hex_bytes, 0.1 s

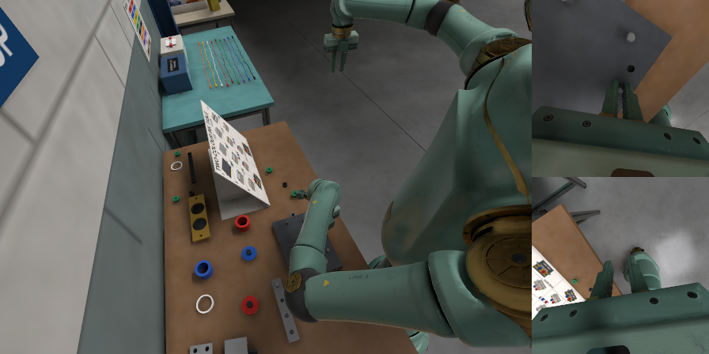R 232 485 948, 0 100 0, 100 0 6, 23. L 106 775 409, 0 100 0, 86 0 52, 9. Base. Camera 806, -7 76 65, 100 10 0

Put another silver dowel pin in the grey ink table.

800800800800800800C948008008007FF7F9800D24800800800
